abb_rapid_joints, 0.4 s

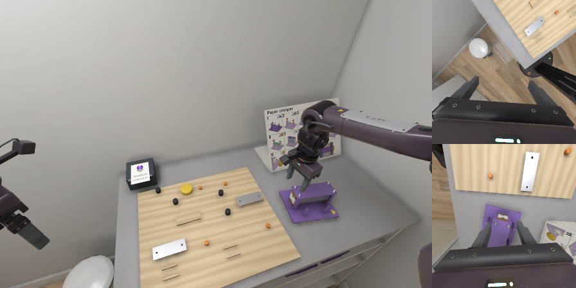R joints 95 64 -111 77 -74 6 5, 495 -458 160, 0 0 -100, 99 15 0, 56. L joints 145 46 -139 111 -73 31 98, 453 271 351, 0 0 -100, -71 -70 0, 110. Torso joints 878. Base. Camera 136 -29 739, 73 -25 -64, -32 -95 0
T_ROB_R: MoveAbsJ [94.6,64.2,-111.3,77.3,-73.6,5.6,5.1], vmax, fine, tool0;
T_ROB_R: g_MoveTo 56.5;
T_ROB_L: MoveAbsJ [144.7,46.3,-139.1,110.8,-73.1,30.7,97.7], vmax, fine, tool0;
T_ROB_L: g_MoveTo 110.0;
Set_torso [877.7];
Set_base [0.0,0.0,0.0];

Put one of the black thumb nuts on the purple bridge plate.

T_ROB_R: MoveAbsJ [92.3,53.7,-110.4,83.1,-71.7,3.3,-2.7], vmax, fine, tool0;
T_ROB_R: g_MoveTo 46.5;
T_ROB_L: MoveAbsJ [144.7,46.4,-139.1,111.0,-73.1,30.6,97.8], vmax, fine, tool0;
Set_base [0.1,0.0,0.0];
